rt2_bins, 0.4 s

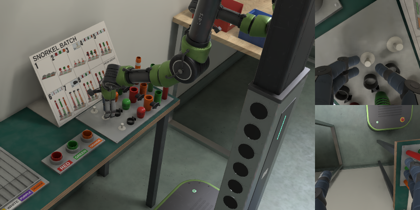R 334 -260 972, 0 0 -100, 0 100 0, 126, tips 0 -75 146, 12 74 147, -12 74 147. L 461 203 798, 0 0 -100, 83 -55 0, 27, tips 0 22 145, 12 -22 146, -12 -22 146. Base. Camera -468 1309 1984, 42 -67 -62, -80 -60 10

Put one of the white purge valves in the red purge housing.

0 128 128 128 128 128 128 0 128 128 128 128 128 128 128 128 128 127 128 128 128 128 128 217 128 124 128 128 131 128 128 131 128 128 128 128
